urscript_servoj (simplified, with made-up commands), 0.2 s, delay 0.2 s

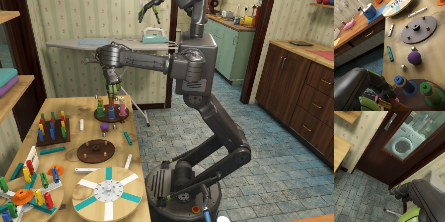R joints 46 111 3 115 113 -92 24, 287 -401 1207, 0 0 -100, 100 0 0, 96, tips 15 -12 123, 21 106 124, 4 106 125, -13 107 122, -28 104 102. L joints 95 1 -106 71 109 -112 -165, 433 37 893, 0 0 -100, 59 -81 0, 26, tips 15 -26 124, 24 -67 125, 7 -67 125, -10 -43 56, -22 -42 51. Torso joints 374. Base. Camera 106 1141 1437, 2 -87 -49, -100 -6 5
right: servoj([0.8000, 1.9301, 0.0476, 2.0037, 1.9809, -1.6048, 0.4201])
right: rq_move(0)
right: set_thumb([0.015, -0.012, 0.123])
right: set_index([0.021, 0.106, 0.124])
right: set_middle([0.004, 0.106, 0.125])
right: set_ring([-0.013, 0.107, 0.122])
right: set_little([-0.028, 0.104, 0.102])
left: servoj([1.6569, 0.0158, -1.8497, 1.2407, 1.9075, -1.9603, -2.8804])
left: rq_move(187)
left: set_thumb([0.015, -0.026, 0.124])
left: set_index([0.024, -0.067, 0.125])
left: set_middle([0.007, -0.067, 0.125])
left: set_ring([-0.010, -0.043, 0.056])
left: set_little([-0.022, -0.042, 0.051])
set_torso([0.374])
set_base([0.000, 0.000, 0.0000])

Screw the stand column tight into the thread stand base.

right: servoj([0.7979, 1.9313, 0.0495, 2.0032, 1.9817, -1.6040, 0.4203])
left: servoj([1.6550, 0.0138, -1.8477, 1.2304, 1.9082, -1.9673, -2.8770])
left: rq_move(148)
left: set_thumb([0.015, -0.020, 0.124])
left: set_index([0.024, -0.075, 0.125])
left: set_middle([0.007, -0.075, 0.125])
left: set_ring([-0.010, -0.041, 0.063])
left: set_little([-0.021, -0.040, 0.057])
set_base([0.000, 0.000, 0.0004])
